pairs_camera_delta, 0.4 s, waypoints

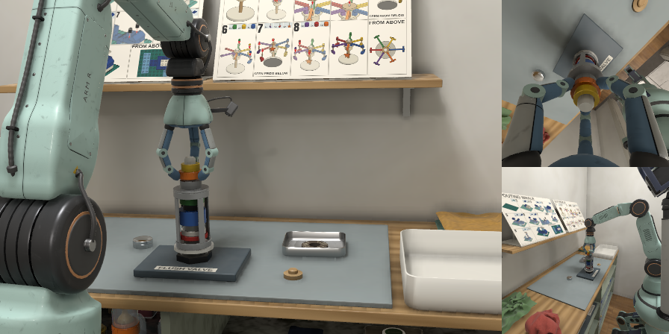R -116 8 1215, 2 98 19, -10 20 -98, 39, tips 0 -27 146, 24 13 147, -25 14 146. Base. Camera 450, -3 -98 -20

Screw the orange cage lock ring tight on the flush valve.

position x=-1 y=+0 z=+0 rotation rx=-0.3 ry=-12.4 rz=-2.5 grip=+2 thumb thumb_x=+0 thumb_y=-2 thumb_z=+0 index index_x=+2 index_y=+1 index_z=+0 middle middle_x=-2 middle_y=+1 middle_z=+0 | base forward=+0 left=+1 turn_left=+0.0
